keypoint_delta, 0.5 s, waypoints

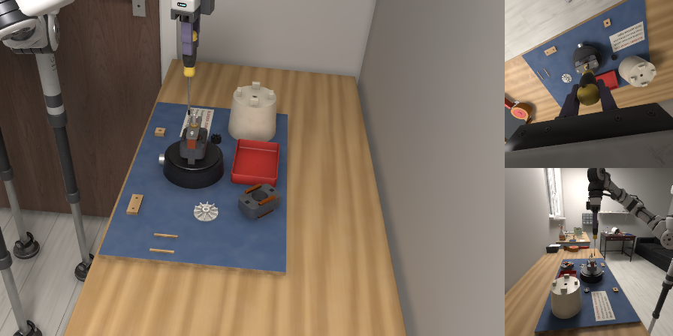R -92 492 1041, 0 100 0, 23 0 97, 32. Base. Camera 827, 5 61 79, 100 -8 0

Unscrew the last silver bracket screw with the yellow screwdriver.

R514503516492501546508501452 B500500500
